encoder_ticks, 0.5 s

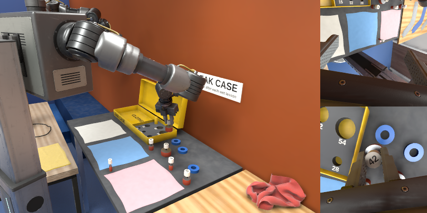R joints 59 35 -75 98 -73 -39 130, 552 -223 937, 33 6 -94, 17 -99 0, 24. L joints 117 40 -117 95 -44 48 131, 536 176 1256, -16 -63 -76, -47 -63 62, 110. Torso joints 891. Base. Camera -350 -877 1427, 74 59 -34, 63 -78 1
2724,2451,1189,3159,1223,1606,3530,24,3381,2504,718,3131,1549,2590,3542,110,891,0,0,2048

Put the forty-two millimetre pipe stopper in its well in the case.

2768,2312,1145,3036,1225,1601,3571,18,3381,2504,719,3132,1550,2589,3543,110,891,0,0,2048
